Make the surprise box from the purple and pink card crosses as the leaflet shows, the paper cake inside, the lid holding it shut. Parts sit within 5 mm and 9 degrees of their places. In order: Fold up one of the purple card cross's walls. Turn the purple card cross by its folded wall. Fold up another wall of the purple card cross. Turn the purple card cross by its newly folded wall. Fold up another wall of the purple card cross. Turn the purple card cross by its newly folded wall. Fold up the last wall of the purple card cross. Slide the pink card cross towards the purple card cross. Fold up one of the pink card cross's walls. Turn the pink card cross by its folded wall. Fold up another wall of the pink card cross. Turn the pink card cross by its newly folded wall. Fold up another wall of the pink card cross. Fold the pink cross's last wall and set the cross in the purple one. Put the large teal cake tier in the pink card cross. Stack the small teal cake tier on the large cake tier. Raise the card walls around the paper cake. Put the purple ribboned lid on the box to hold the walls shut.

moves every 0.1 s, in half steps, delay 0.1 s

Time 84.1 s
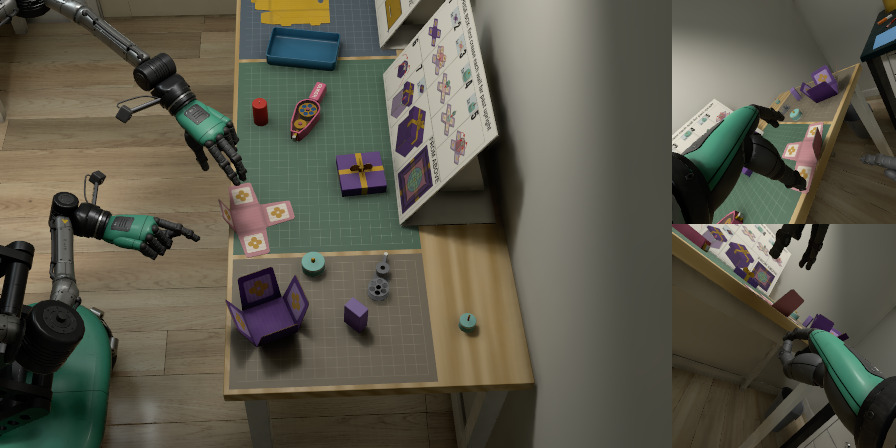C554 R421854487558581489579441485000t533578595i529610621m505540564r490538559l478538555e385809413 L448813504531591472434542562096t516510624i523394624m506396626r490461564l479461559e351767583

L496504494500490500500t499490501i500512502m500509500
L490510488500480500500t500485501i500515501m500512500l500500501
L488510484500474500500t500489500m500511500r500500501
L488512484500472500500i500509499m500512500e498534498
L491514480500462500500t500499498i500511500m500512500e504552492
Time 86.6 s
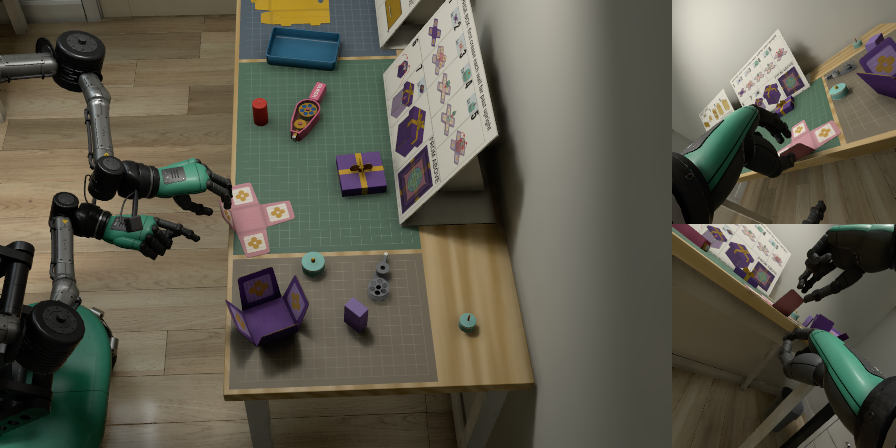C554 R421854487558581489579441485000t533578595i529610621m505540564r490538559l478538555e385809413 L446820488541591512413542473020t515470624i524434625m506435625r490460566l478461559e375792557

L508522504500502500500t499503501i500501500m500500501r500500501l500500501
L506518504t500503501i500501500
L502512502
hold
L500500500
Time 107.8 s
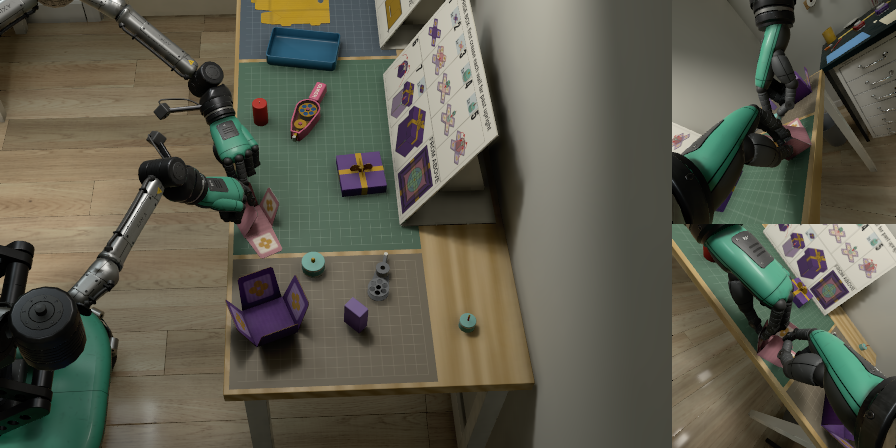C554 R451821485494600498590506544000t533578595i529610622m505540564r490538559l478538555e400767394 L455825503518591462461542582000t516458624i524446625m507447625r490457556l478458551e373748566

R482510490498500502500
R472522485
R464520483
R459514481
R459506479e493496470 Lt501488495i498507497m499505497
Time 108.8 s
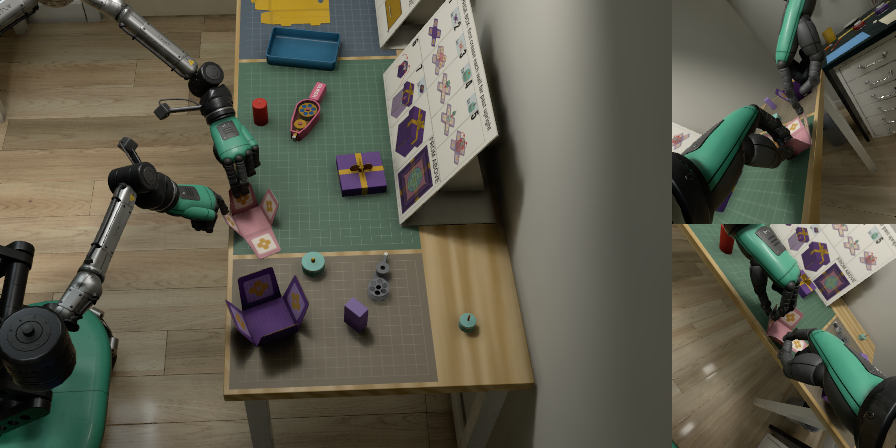C554 R439819478493600497590508544000t533578595i529610622m505540564r490538559l478538555e398765385 L455826503518591462461542582000t516460625i523445625m507445625r490457556l478458551e373748566

R427540480513524468500 L498494502t500506500i500495500m500495500r500501501l500501501
R424570482515530456500 L496478508t500511500i500490500m500490500r500501502e488502514
R444578494513532452500e501556518 L492464512500498500500t500511500i500490500m500490500r500502506l501502505e475494523
R464586509511532454500e506570554 L486466510500488500500m499493500r500501504l501501504
R479590519507532456500e506580578 L480472499500474500500r501503504l501501506
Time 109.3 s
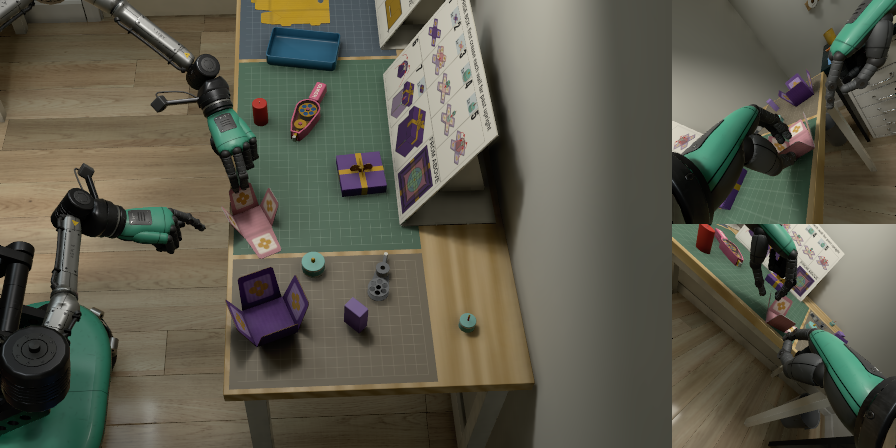C554 R425832476526596505594473521000t533578595i529610622m505540564r490538559l478538555e397773382 L454821505519591462460542581023t515471625i523434625m507434625r490459560l478460554e370748569

R485586522505528460500e500580586 L470482483498450500500r500502503
R491574522503524464500e492570584 L465484473498430500500r500501503l501501503
R494558518501518472500e484564566 L463488469500422500500
R496542514499512480500e479558543 L469492469502420500500r500499502l500500501e487548520
R498530510498508486500e479546525 L479498467502420500500e528532489
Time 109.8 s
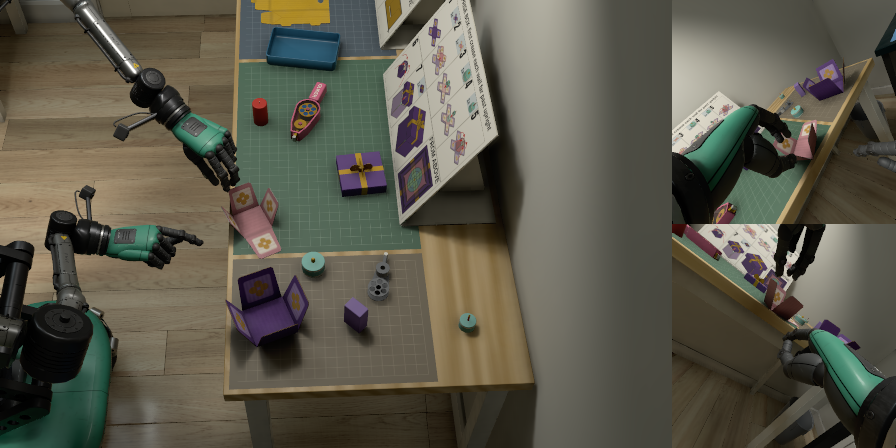C554 R423849480554584501584446500000t533578595i529610622m505540564r490538559l478538555e395792401 L448816501534590474427543554026t515473625i523432625m506432625r490461564l479461559e357749578

L493498464500424500500e567512456
R500504500 L501504460500428500500r500500501e592506429
L505510458500430500500e603504403
L509512458502432500500e599508389
L509514460502438500500e583516390
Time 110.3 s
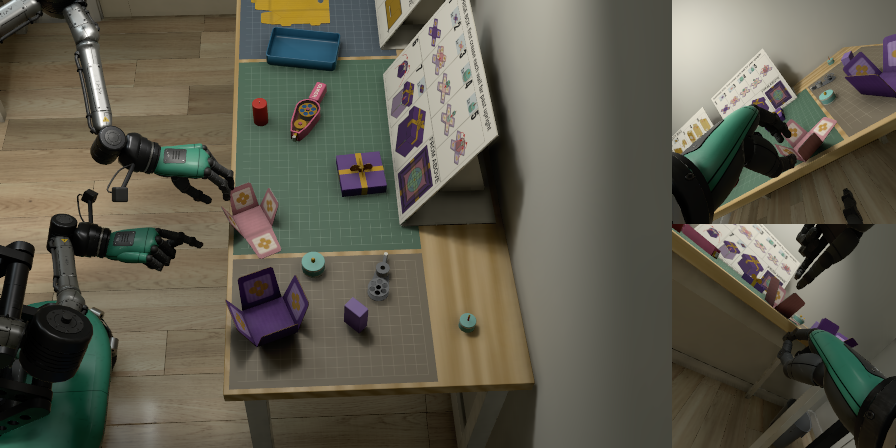C554 R423853481559581498581441498000t533578595i529610622m505540564r490538559l478538555e393798405 L446817492542591503410542491026t515473625i523432625m506432625r490460566l478461560e373753567

L507514466502450500500e561520406
L505508476502464498500e540512427
L504504486500478498500e523500449
L502502492500490500500
hold
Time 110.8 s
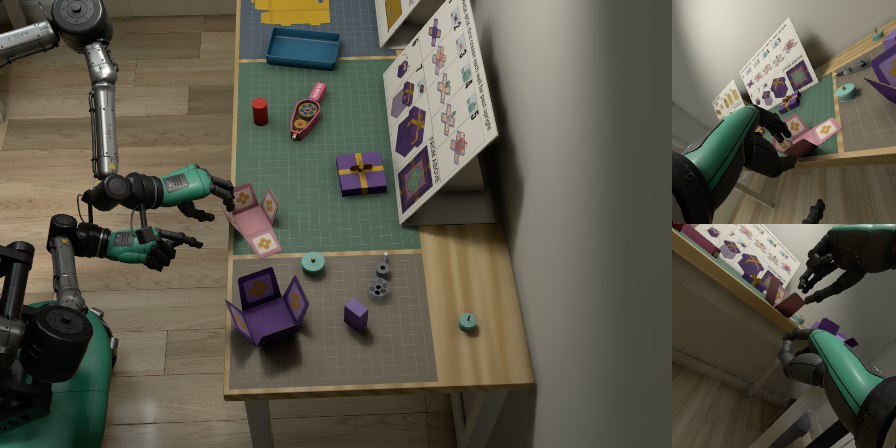C554 R423853481559581498581441498000t533578595i529610622m505540564r490538559l478538555e393798405 L447820486538591518418542461026t515473625i523432625m506432625r490460566l478461560e388756546

L500500500
hold
hold
L502506500500498500500t500498500i500501500m500501500
L506512500t500497499
L510518500500496500500t500488497i500505499m500505499r500499498l500500499
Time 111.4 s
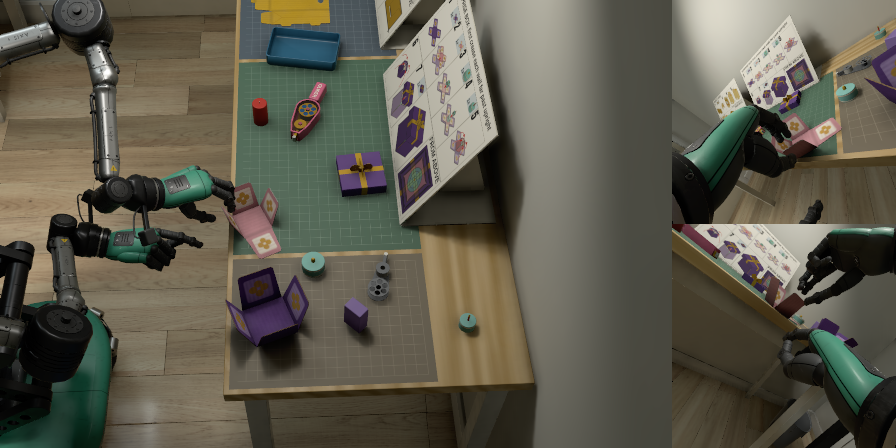C554 R423853481559581498581441498000t533578595i529610622m505540564r490538559l478538555e393798405 L447820486538591518419542460026t515473625i523433625m506433625r490460566l478461560e388756544

L512522502t499500500i500501500m501500500r500499500l501500500
L512520502500498500500t500494499i500504499m500503499r500500499l501500499
L508514500500498500500t500504502i500500501m500500501r500500501l500500501
L504506500t501497500i500502500m500502500l500500499
Lt500504501i500499501m500500501l500500501
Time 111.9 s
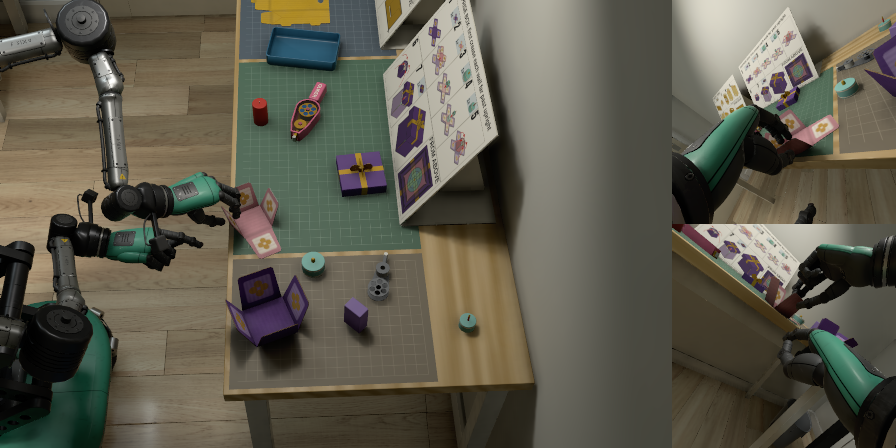C554 R423853481559581498581441498000t533578595i529610622m505540564r490538559l478538555e393798405 L450825486537591520420542457017t515468624i523436625m506436625r490460565l479461559e389759542

hold
Lt500499500i500502500m500502500
Lt500495500i500506500m500505500
Li500506500m500505500
Lt500496500i500506500m500505500
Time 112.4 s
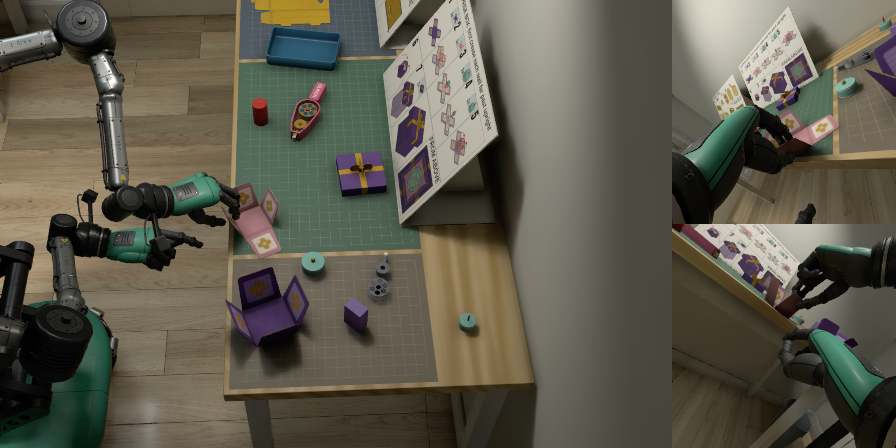C554 R423853481559581498581441498000t533578595i529610622m505540564r490538559l478538555e393798405 L450826486537591519420542458011t515466624i523440626m506439625r490460566l479461560e389760542

Lt500496500i500506500m500505500
Lt500496500i500506500m500505500
Lt500496500i500506499m500505500
Lt500496500i500504499m500505500
Lt500493497i499505498m500503498l500500499
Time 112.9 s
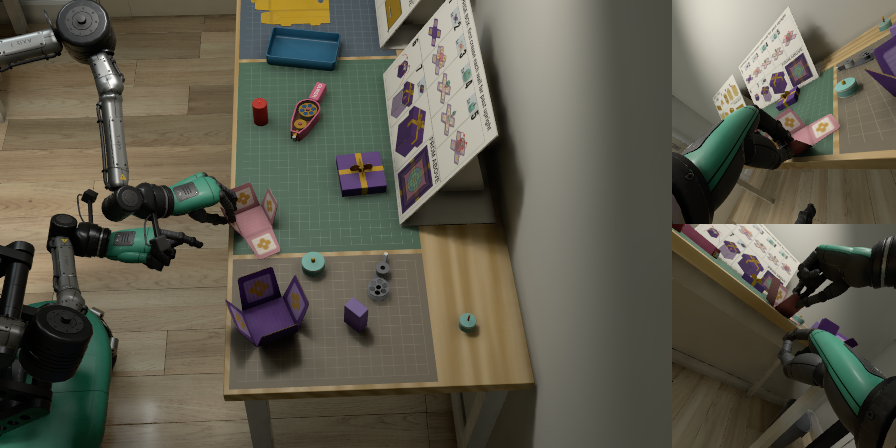C554 R423853481559581498581441498000t533578595i529610622m505540564r490538559l478538555e393798405 L450825486537591519420542458000t515461625i524448626m506447626r490460566l479461560e389760542

Lt502478490i497511495m499509494r500500498l500500498
Lt505465481i495517492m498515490r500500497l501500497
Lt506463478i495519490m498517489r500500497
Lr500500497l501499497
Lt505464479r500500497
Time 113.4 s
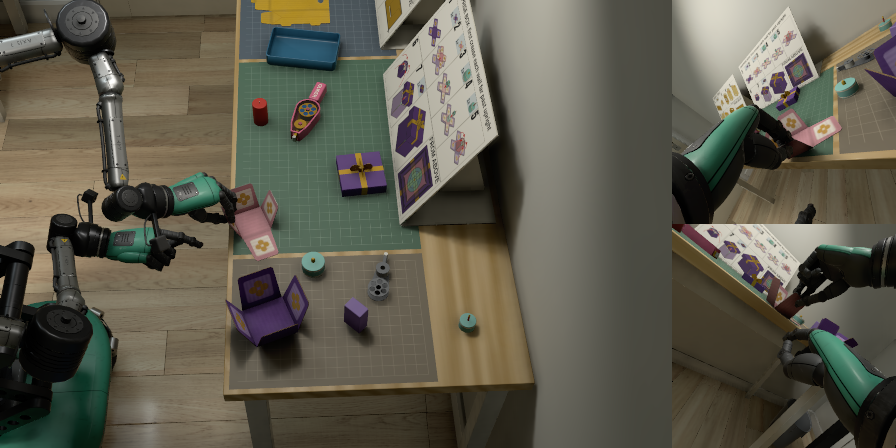C554 R423853481559581498581441498000t533578595i529610622m505540564r490538559l478538555e393798405 L450825486537591519420542458000t515459623i524449625m507448625r490460563l479461557e389760542

Li495520490r500500497l500500498
Lt506465480m498517490r500500497l500500498
hold
R498500502500502500500 Lt506467482i495518491m498516491r500499497l500499498
R496500506500506500500 L498498504500510500500t504472486i495515493m498513493l500499498
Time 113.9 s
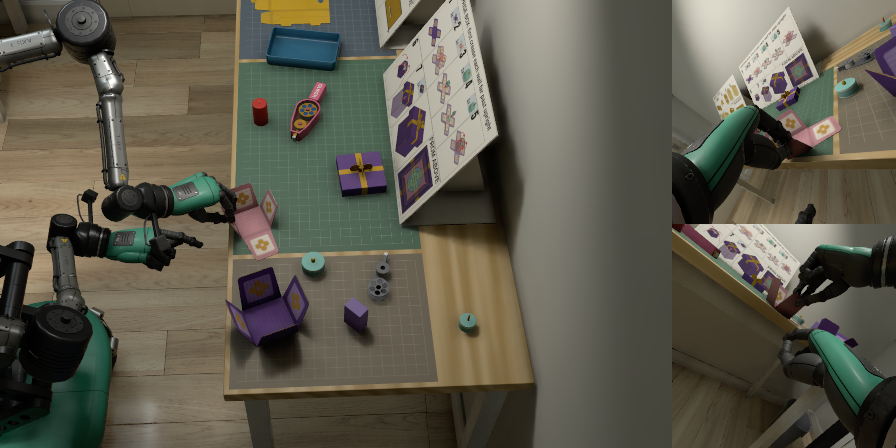C554 R423853481559581498581441498000t533578595i529610622m505540564r490538559l478538555e393798405 L450825486537591519420542457000t515458623i524449625m507448625r490460559l479460553e389760542

R494500512500508500500e488520516 L496494510500524500500t504476489i496514494m498512494e485482536
R494498510500506500500 L493494522500542500500t503478490i495512495m498511494r499499499l500499499e468472563
L491496530500556500500t503479491i494509496m498511494l500499499e450474589
L493498534500566500500t503481492m499510495r500498499e431482604
L497498534500572500500t503482493m498509495e415498610
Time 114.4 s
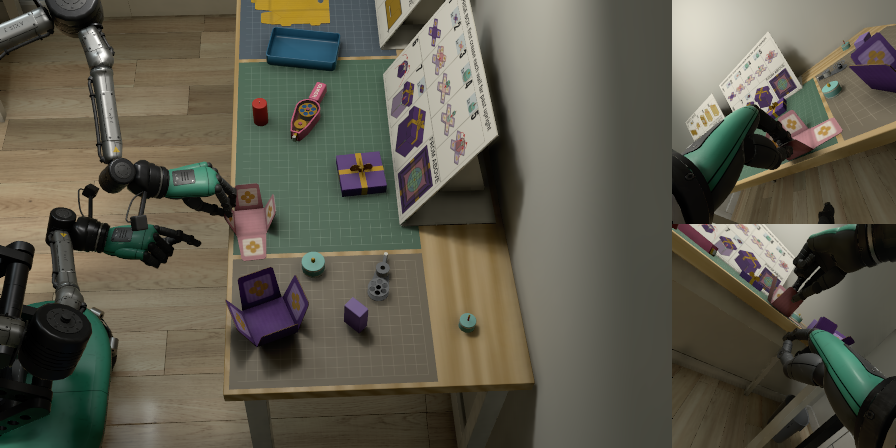C554 R422853483558581495581441494000t533578595i529610622m505540564r490538559l478538555e391801407 L449825490542591506410542486000t515459624i523449626m507447625r490458556l478458551e383755555

R500500500 L501498534500574500500i498510496e413512596
L503500536500574500500t503483493i498509496m499508496e420510576
L511500534500574500500e439498550
L515498532498572500500e465492525
L519496529498568498500t503484494
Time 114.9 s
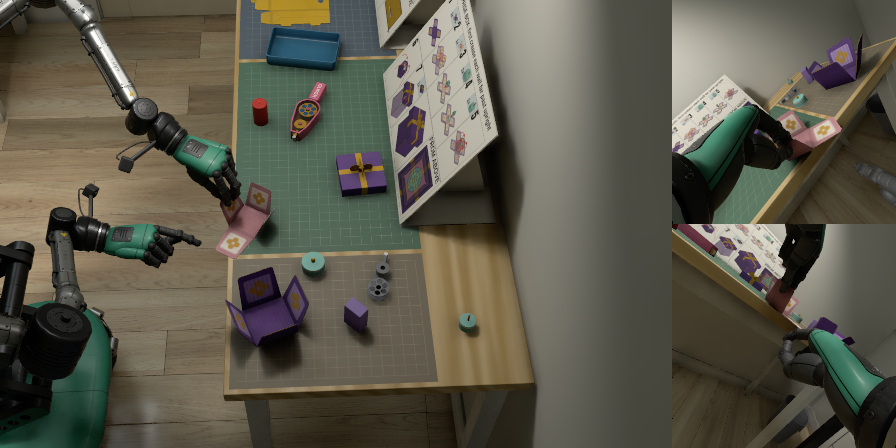C554 R422853483558581495581441494000t533578595i529610622m505540564r490538559l478538555e391801407 L450825497538591482418542540000t515459624i523449625m506447625r490457556l478458551e363755576

L519500525498564500500
L519498521500556500500e522502483
L516502516500546500500
L512504510500536500500
L508506506500528502500
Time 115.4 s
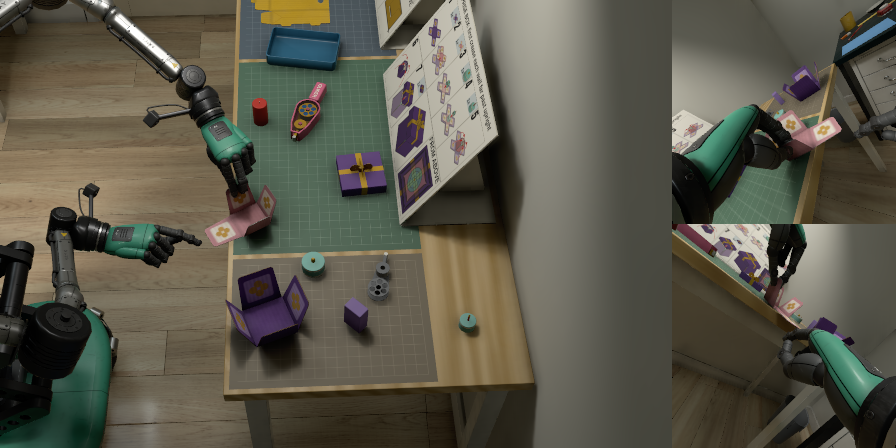C554 R422853483559581495581441494000t533578595i529610622m505540564r490538559l478538555e391800407 L454825503523591464453542577000t515459624i523449625m506447625r490457556l478458551e366755574

L508502502500516500500
L504500500500506500500
hold
hold
hold
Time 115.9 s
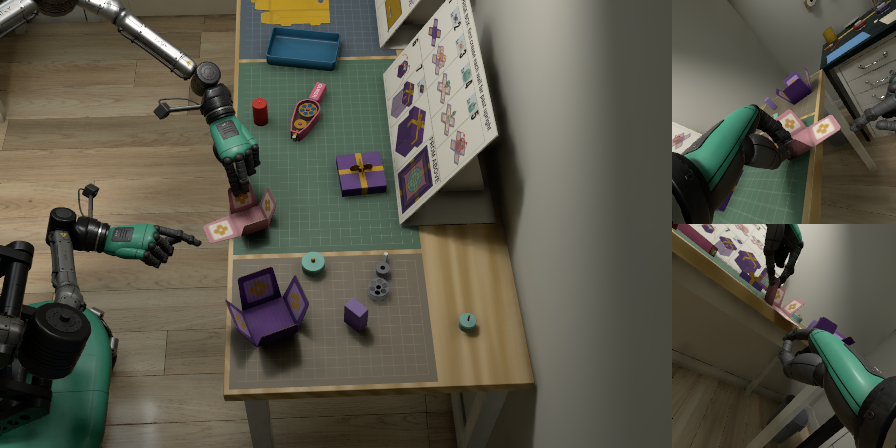C554 R422853483558581495581441494000t533578595i529610622m505540564r490538559l478538555e391801407 L455825503518591462461542582000t515460624i523449625m506448625r490457556l478458551e369756571

R524500513
R545498523
R541490521500498500500
R524482511
R510468502502498500500
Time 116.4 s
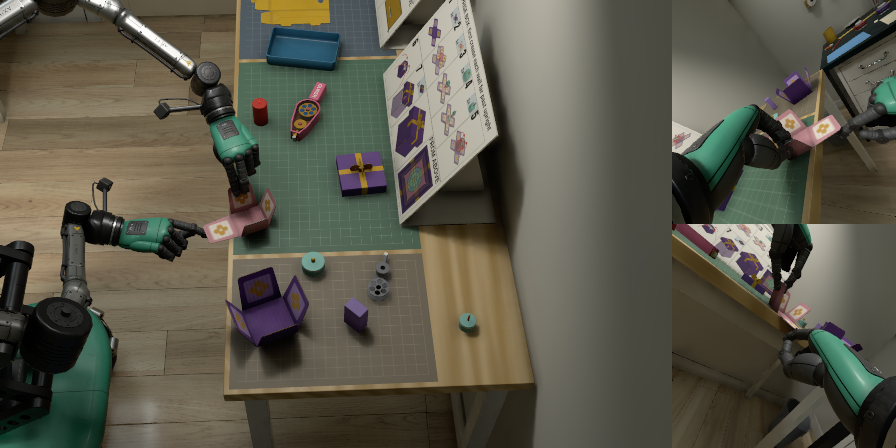C554 R429852487558581495581441494000t533578595i529610622m505540564r490538559l478538555e391800409 L455825503518591462461542582000t515460624i523449625m506448625r490457556l478458551e369756571

R502458500502498502500e514478488
R500456498500494506500
R504456496500490508500i500501499
R514456490500480514500 L500500500
R524454487499470520500
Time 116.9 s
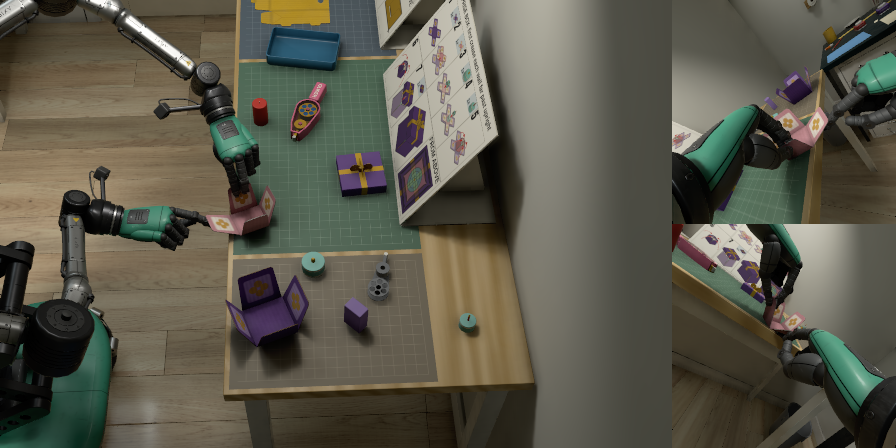C554 R430842486554584499584446499000t533578595i529610621m505540564r490538559l478538555e394794405 L455825503518591462461542582000t515460624i523449625m506448625r490457556l478458551e369756571

R534454487497466528500e512440424
R540458489495464532500e506436430
R546466491493460534500e502438440
R552474493491460534500
R552488501491472530500
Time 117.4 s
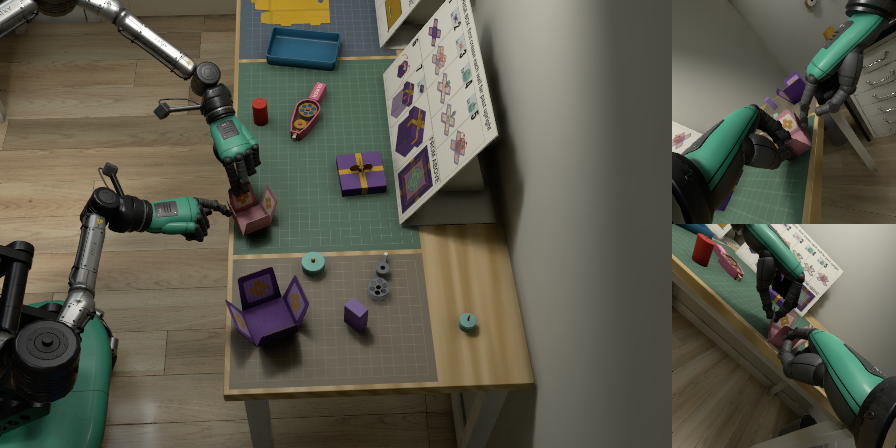C554 R440832484529595509590470530000t533578595i529610621m505540564r490538559l478538555e397780388 L455825503518591462461542582000t515460624i523448626m506448625r490457556l478458551e369756571

R546500509493486526500
R534514511493496520500i501500500
R524518509496500514500
R514522506496500508500
R508524502 Li499509497m499506497
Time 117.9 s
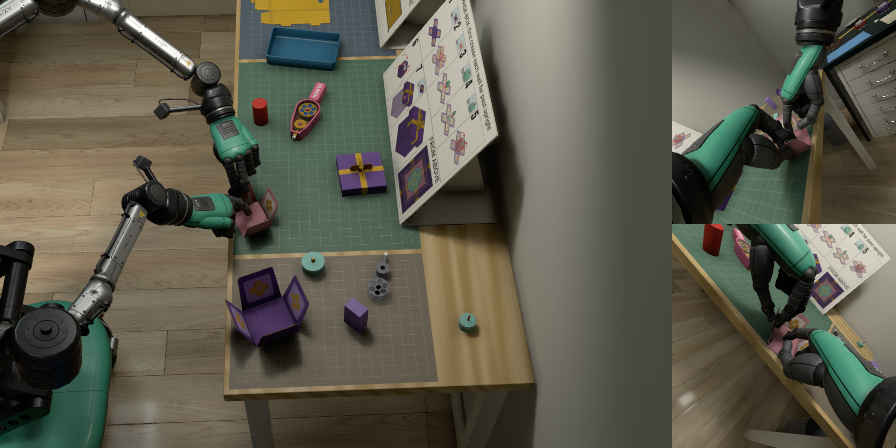C554 R449834486509599505591490541000t533578595i529610621m505540564r490538559l478538555e399775390 L455825503518591462461542582000t515460624i523448626m506448625r490457556l478458551e369756571

R502516500
hold
Ri499500501
hold
hold
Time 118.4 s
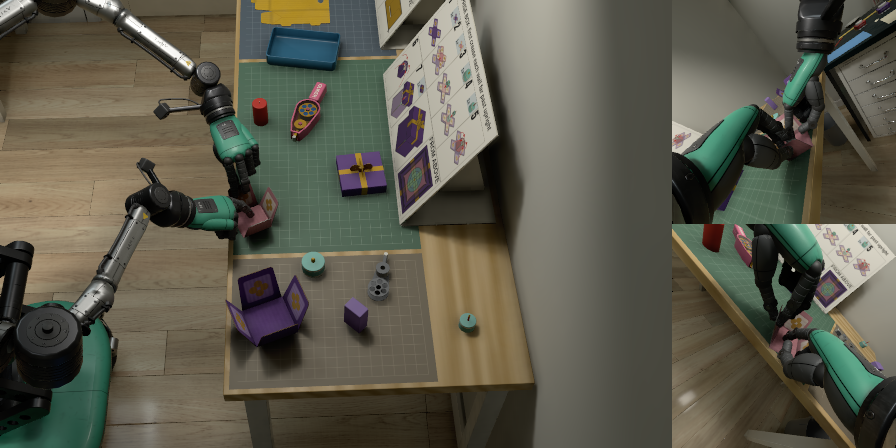C554 R449836486510599505591489541000t533578595i529610621m505540564r490538559l478538555e399776392 L455825503519591462460542582000t516460624i525448626m506448625r490457556l478458551e369756571

R502488498496502508500i500501500
R504468498494502514500e508470510
R506440500492500518500i500500499
R504424498489500520500i500501499
R502428500492500518500i500499500
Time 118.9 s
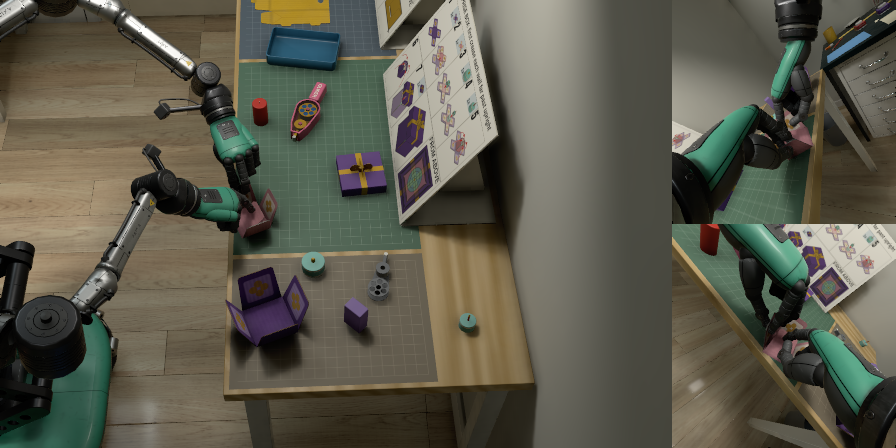C554 R450828486500600500591500541000t533578595i529610621m505540564r490538559l478538555e400771393 L455825503518591462461542582000t516460624i525449626m506448625r490457556l478458551e369757571

R500448498494500514500
R492482494
R482510490
R472522485
R464520485e495502476 Li496509496
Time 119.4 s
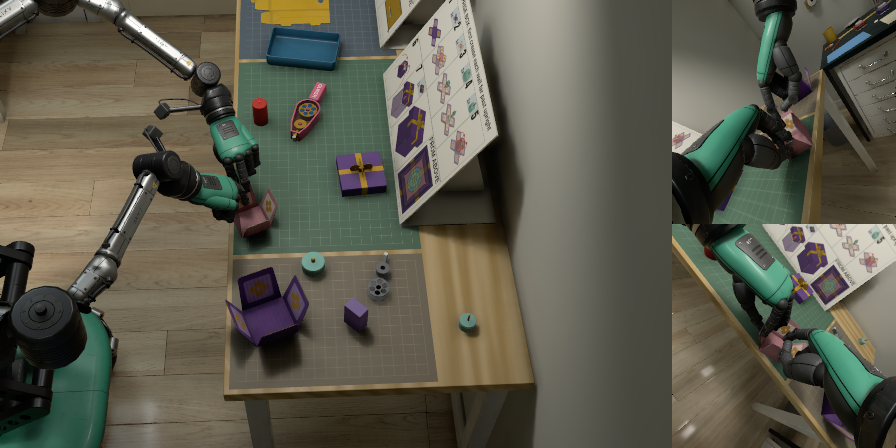C554 R447821484492600497591508541000t533578595i529610622m505540564r490538559l478538555e400766394 L455825503518591462461542582000t516460624i525449626m506448625r490457556l478458551e369757571

R458514483
R457506481
R466496485
R480484491
R490466498
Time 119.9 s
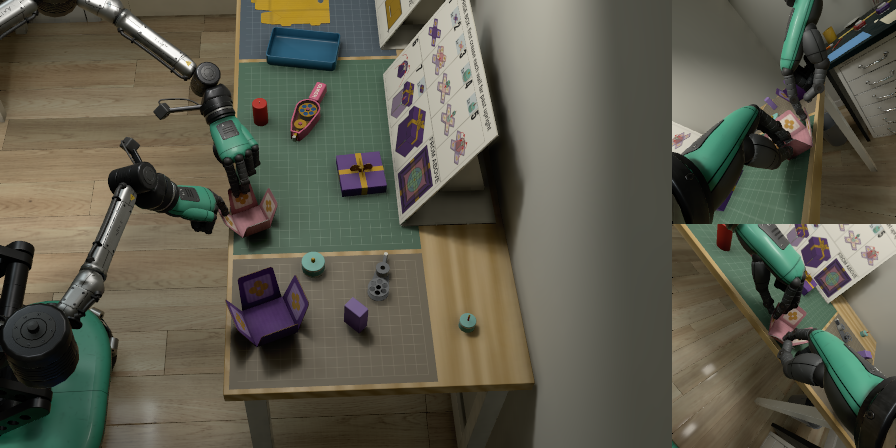C554 R438823480493600497591508541000t533578595i529610622m505540564r490538559l478538555e399767387 L455825503518591462461542582000t515460624i523448626m506448625r490457556l478458551e369756571

R488462498500502498500
R458496489504514484500
R426540482511524466500
R424568484513530456500e494540492
R444578496513532452500e503552526
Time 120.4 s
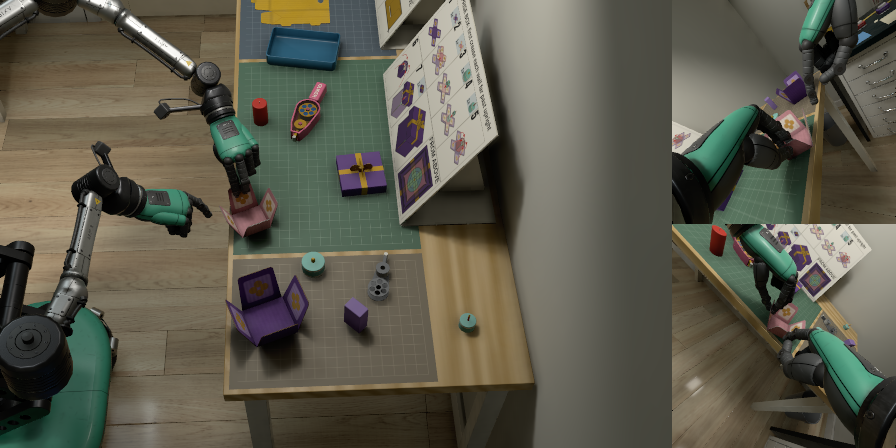C554 R428823477509600502595491530000t533578595i529610622m505540564r490538559l478538555e397767383 L455825503518591462461542582000t515460624i523448626m506448625r490457556l478458551e369756571

R466586509509532454500e508568562
R479592519507532454500e506580586
R489590524503530456500e495582598
R491582526501526462500e485580594
R493564522499518470500e476572569
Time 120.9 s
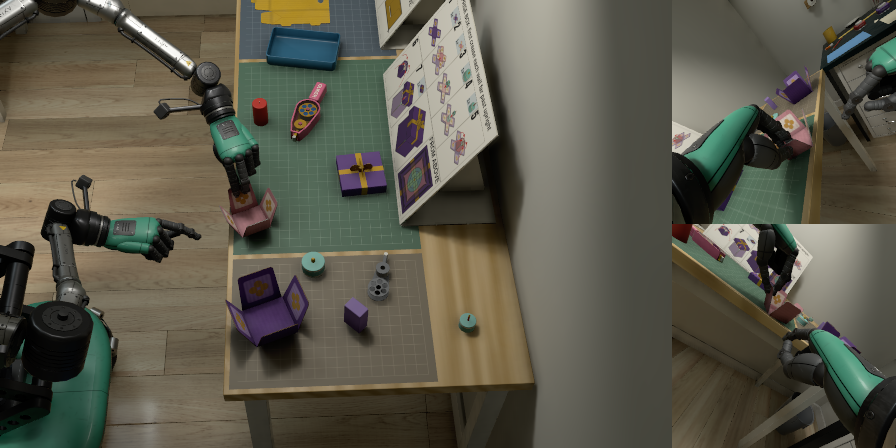C554 R422843480545589502589455503000t533578595i529610622m505540564r490538559l478538555e398785399 L455825503518591462461542582000t515460624i523448626m506448625r490457556l478458551e369756571

R496544514499512480500e475560541
R498520506500506490500e484534518
hold
hold
R502500500
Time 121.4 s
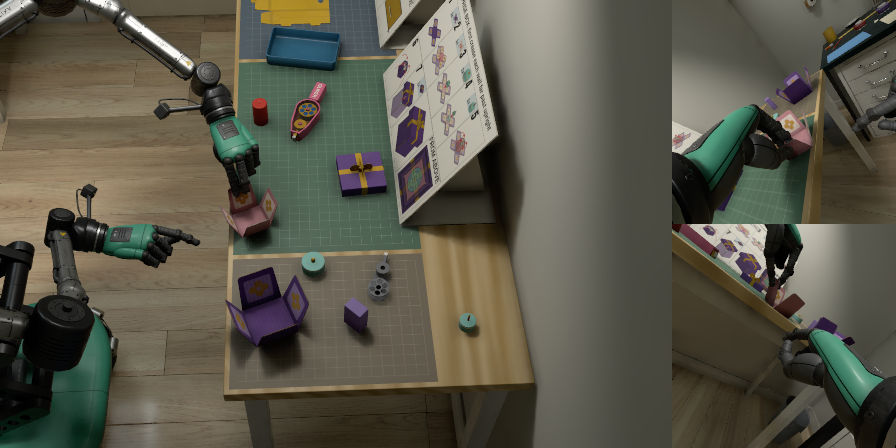C554 R421853483559581496581441494000t533578595i529610622m505540564r490538559l478538555e393797409 L455825503518591462461542582000t515460624i523448626m506448625r490457556l478458551e369756571

hold
R502494496500500502500 L502498494508500504500t502485494m500505497
R508482490500496504500e499500470 L506496486522502511500i498508497e521466475
R519466481500490510500e504488442 L509494476534502517500t502486495e533452455
R529450467499484518500e510462420 L511494472539500519500t502487495m500505498e540444441
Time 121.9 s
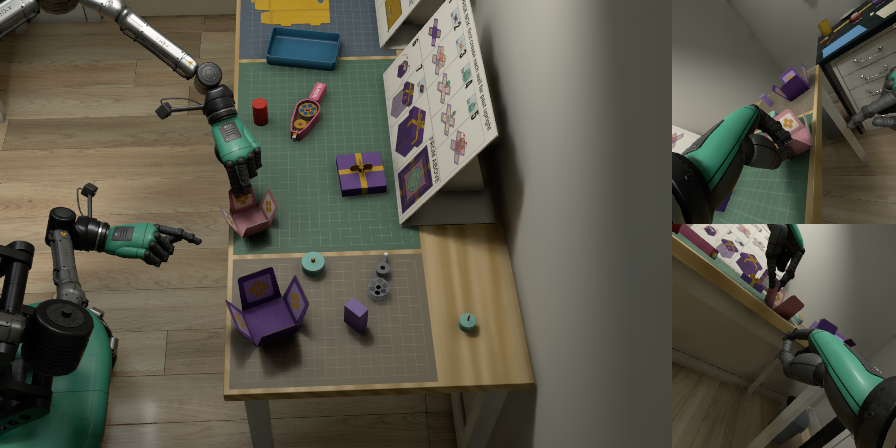C554 R423851482557582497582443496000t533578595i529610622m505540564r490538559l478538555e393797406 L456825502513595471459532586000t515459624i523448626m506448625r490457556l478458551e371753569

R539432459499478522500e515434402 L511496474539500519500i499508497e538448433
R545420453499472526500e507416390 L511498478536500515500e534462437
R551412447499470528500e493408386 L506490486526498511500e521476459
R554404445497468530500 L502474494e504486488
R553402447493468530500 L500452500
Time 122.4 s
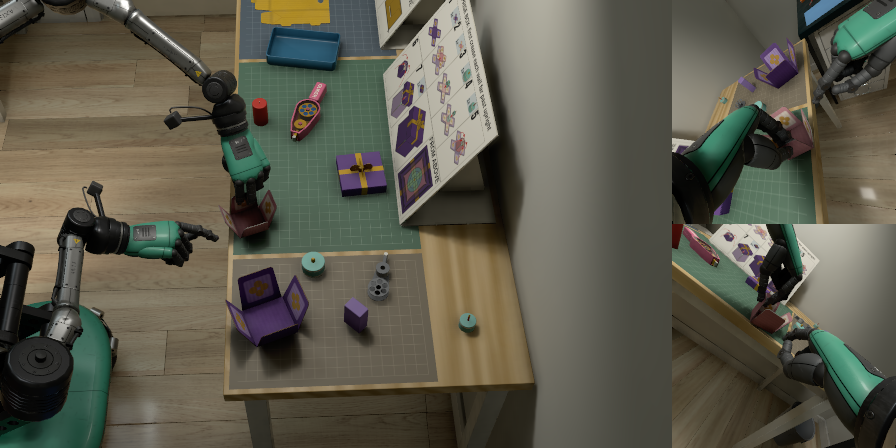C554 R434832470537593507591462517000t533578595i529610622m505540564r490538559l478538555e395780381 L458824498499600500457500590000t515460624i524449626m507447625r490457556l478458551e380742554

R551404449491468530500 L500430502e488488514
R547416453491472528500 L498420500e486492518
R545426459493476524500 L500414500e484488516
R537440469494480518500 L500422500e488480506
R521462479496486512500 L498446500e490480500
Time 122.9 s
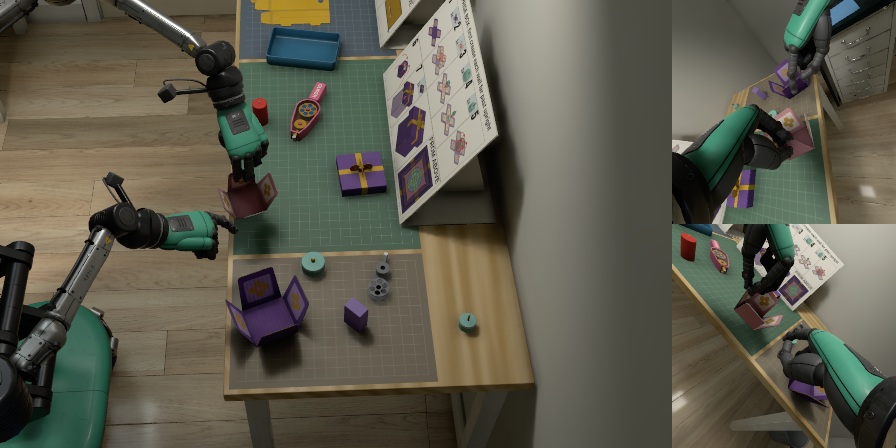C554 R447810458512599506590486542000t533578595i529610622m505540564r490538559l478538555e388760364 L458804498500600500456500590000t515460624i524449626m507447625r490457556l478458551e376739557

R510478488498492506500 L500466500
R504490494 L500484500
R502498498 L500494500
hold
R500500500
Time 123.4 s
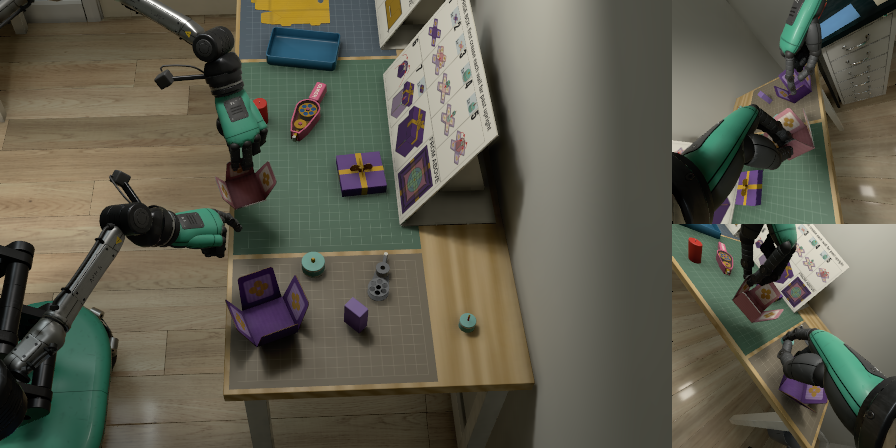C554 R449806456508600505588491547000t533578595i529610622m505540564r490538559l478538555e387757363 L458798498500600500456500590000t515460624i524449626m507447625r490457556l478458551e375736557

Lt502488496
hold
B502499500
B508498500
B516496500
R504502498500500502500 B524493499
B529491499
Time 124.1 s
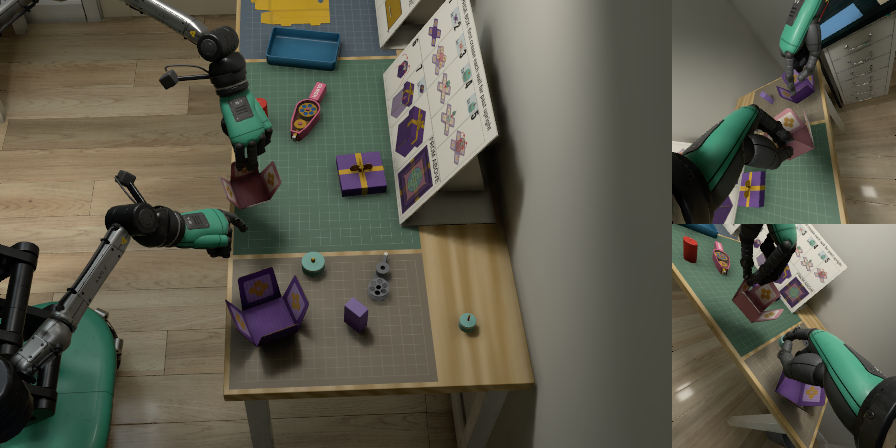C554 R451805455509600505588490547000t533578595i529610622m505540564r490538559l478538555e390757363 L460798498500600500456500590000t515460624i524449626m507447625r490457556l478458551e378736556

B530491499
B528492499
B523494499
B515496499
B506498500
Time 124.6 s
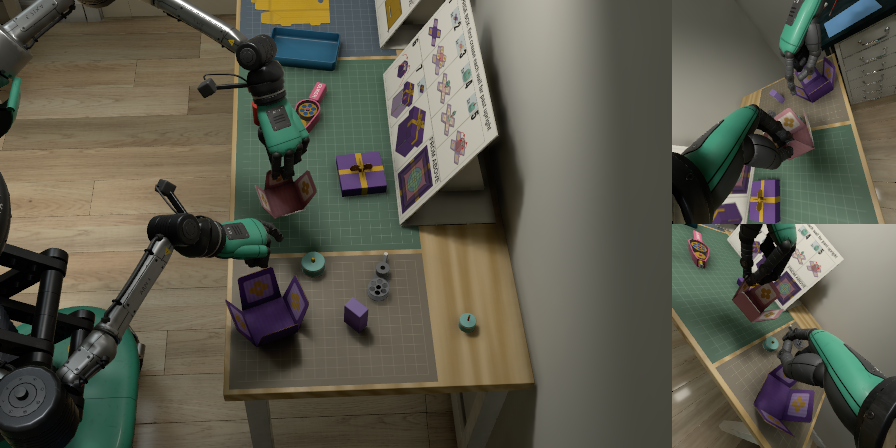C554 R467806451507600505588491547000t533578595i529610622m505540564r490538559l478538555e405757359 L476799493499600500457500590000t515460624i524449626m507447625r490457556l478458551e394736553

hold
hold
hold
hold
Lt503487495m499505497
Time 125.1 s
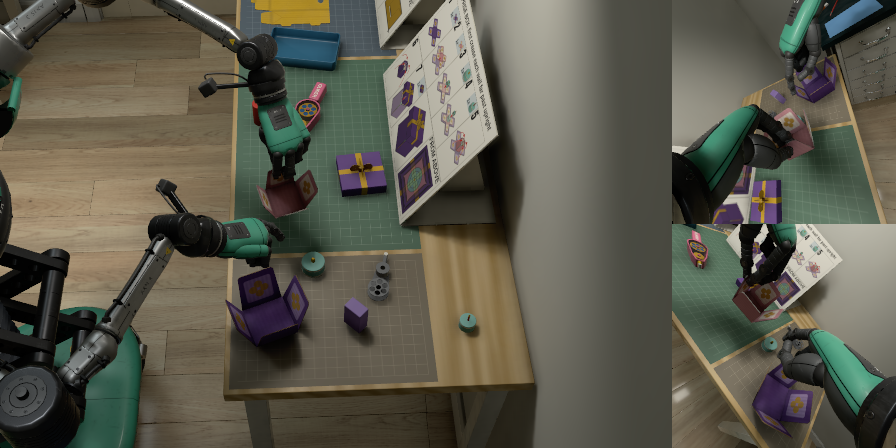C554 R468805451508600504588491547000t533578595i529610622m505540564r490538559l478538555e406757359 L477798493500600500457500590000t515460624i524449626m507447625r490457556l478458551e395736552

hold
hold
R494496484 L492488488
R493496462 L487476470
R488492432 L478460445500498500500
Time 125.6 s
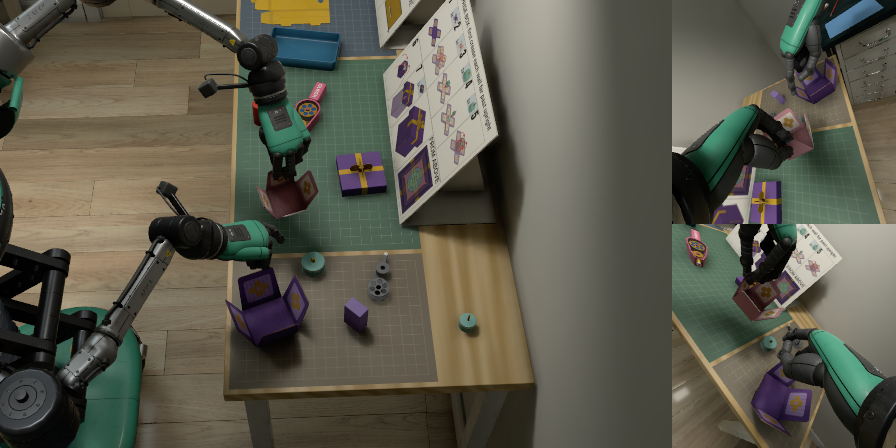C554 R468806450508600504588491547000t533578595i529610622m505540564r490538559l478538555e406757358 L477798493500600500457500590000t516460624i524449626m506447625r490457556l478458551e395735552

R485490408 L472448429
R479488387 L468446417500498500500
R477488377500498500500e408502429 L470450411
R479486377 L478468413
R481486383 L486488418
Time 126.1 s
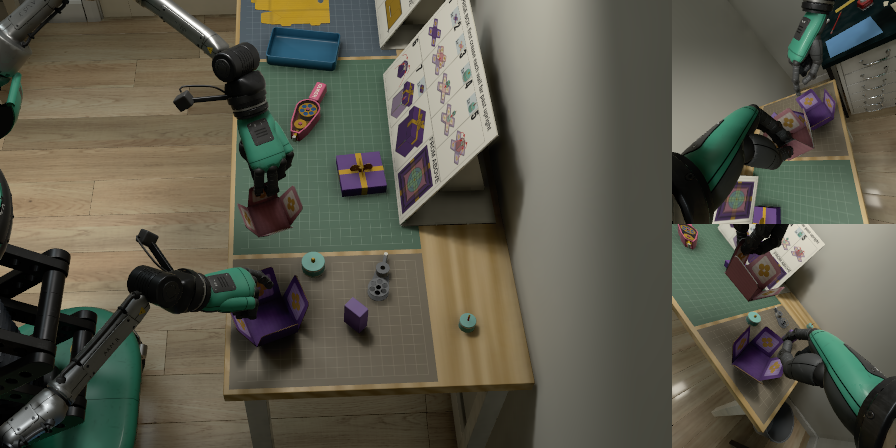C554 R465803424508600504588491547000t533578595i529610622m505540564r490538559l478538555e388759341 L470786474500600500455500589000t516460624i524449626m506447625r490457556l478458551e394726545

R485490400 L496516416
R488492418 L503536410
R493494448 L505550410
R497498474 L506554418
R498498492 L506546438
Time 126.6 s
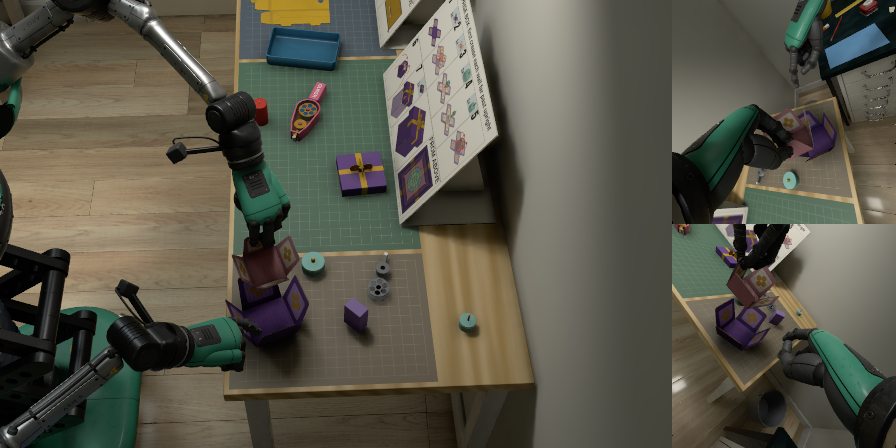C554 R461800399508600504588491547000t533578595i529610622m505540564r490538559l478538555e370761332 L470792449499600500456500590000t516460624i524449626m506447625r490457556l478458551e401725530

L503532460
L503516480
L500508492
hold
hold
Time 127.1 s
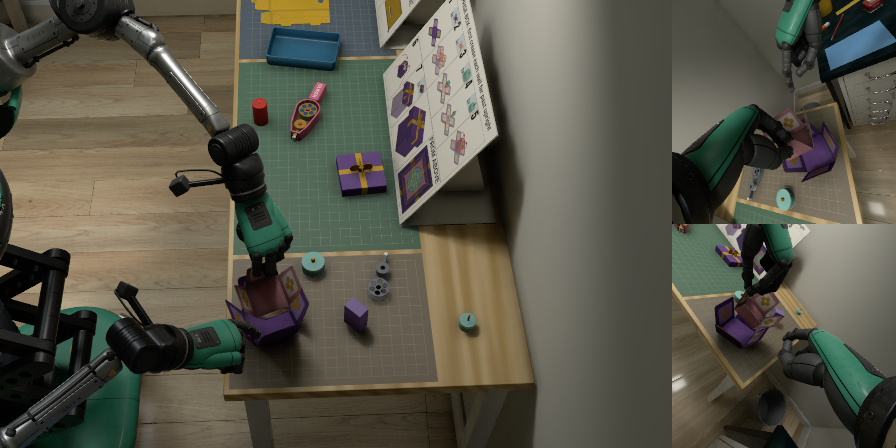C554 R461800399508600504588491547000t533578595i529610622m505540564r490538559l478538555e369761332 L470798441500600500455500589000t516460624i524449626m506447625r490457556l478458551e405729521

hold
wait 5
L500512506
L498530508
L498544508
L500552506
